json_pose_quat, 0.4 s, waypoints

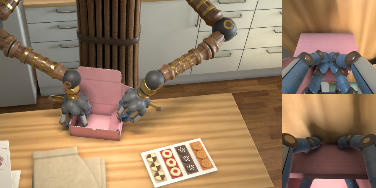R 582 -78 871, 0 2 -100, -69 73 1, 58, tips 0 -39 179, 39 0 179, 0 39 179, -39 0 179. L 595 143 948, -2 -46 -89, 74 60 -32, 3, tips 0 10 179, 11 -1 179, -1 -12 180, -12 -1 180. Base. Camera 1837 225 2365, -70 0 -71, -5 100 5
{"right": {"position": [0.582, -0.078, 0.871], "rotation": [0.005, -0.370, 0.929, 0.006], "gripper": 0.058, "thumb": [0.000, -0.039, 0.179], "index": [0.039, 0.000, 0.179], "middle": [0.000, 0.039, 0.179], "ring": [-0.039, 0.000, 0.179]}, "left": {"position": [0.595, 0.143, 0.948], "rotation": [0.086, 0.393, 0.889, -0.218], "gripper": 0.003, "thumb": [0.000, 0.010, 0.179], "index": [0.011, -0.001, 0.179], "middle": [-0.001, -0.012, 0.180], "ring": [-0.012, -0.001, 0.180]}, "base": [0.000, 0.000, 0.000]}

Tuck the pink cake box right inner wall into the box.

{"right": {"position": [0.580, -0.080, 0.860], "rotation": [-0.001, -0.371, 0.929, -0.004], "gripper": 0.067, "thumb": [0.000, -0.038, 0.179], "middle": [0.003, 0.048, 0.183], "ring": [-0.046, -0.002, 0.182]}, "left": {"position": [0.595, 0.141, 0.938], "rotation": [0.086, 0.393, 0.889, -0.219], "gripper": 0.000, "thumb": [0.000, 0.006, 0.177], "index": [0.005, -0.002, 0.176], "middle": [0.000, -0.004, 0.176], "ring": [-0.005, 0.001, 0.176]}}
